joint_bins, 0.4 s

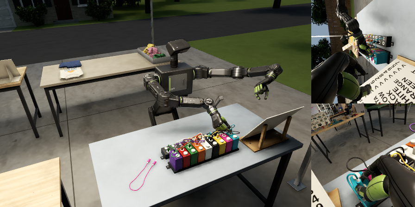R joints 88 3 -96 74 29 -66 150, 657 109 127, 53 59 -61, 75 -66 0, 2, tips 17 34 124, 17 56 125, 7 45 63, -10 43 56, -22 42 51. L joints 97 49 -64 40 124 -96 -126, 602 378 274, 66 -29 -70, 40 92 0, 13, tips 15 -27 124, 16 -66 126, 7 -44 74, -10 -40 66, -21 -39 59. Torso joints 365. Base. Camera 1524 -659 935, -83 27 -49, 33 94 -4

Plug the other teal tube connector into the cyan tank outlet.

130 128 130 129 130 126 125 0 128 128 128 128 128 128 128 128 128 128 128 128 128 128 128 128 128 128 128 128 128 128 35 128 128 128 128 128 128 128 128 128 128 128 128 128 128 128 128 128 128 128
